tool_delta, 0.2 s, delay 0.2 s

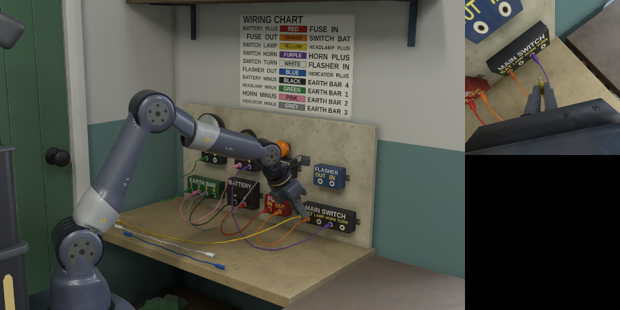R 196 537 1647, 49 84 25, 47 0 -88, 10. Base. Camera 1432, 0 22 98, 100 0 0

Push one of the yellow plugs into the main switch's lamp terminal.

R515473546519501471490 B500500500
